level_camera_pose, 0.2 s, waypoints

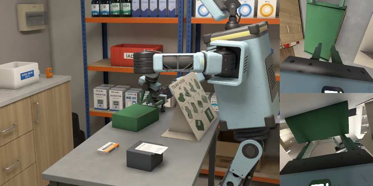R 46 553 1986, -52 6 -85, 85 0 -52, 92. L 22 495 1844, -25 93 25, 80 35 -48, 30. Base. Camera 641, 0 24 97, 100 1 0
R512638746448506415585500448092 L505624711475593525580535452030 B500500500

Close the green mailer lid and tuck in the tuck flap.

R511638744447509416585499447092 L496623684465584541570553452030
